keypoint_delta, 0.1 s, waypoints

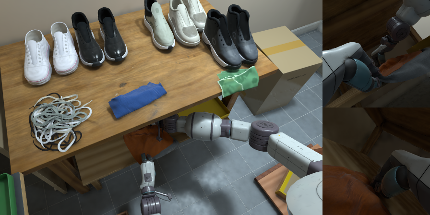R -140 1118 654, -50 83 25, -74 -56 37, 0, tips 18 60 149, 31 58 153, 5 63 155. L -61 1122 428, -16 60 79, 12 80 -59, 0, tips 21 -48 154, 31 -65 156, 6 -63 154. Base. Camera 1495, 1 83 56, 100 -1 0

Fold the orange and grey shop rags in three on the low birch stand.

R500500510501501500501501500t505514493i497487494m502491495 L500503500501499500501499500t503479492i498517493m501506497 B500500500
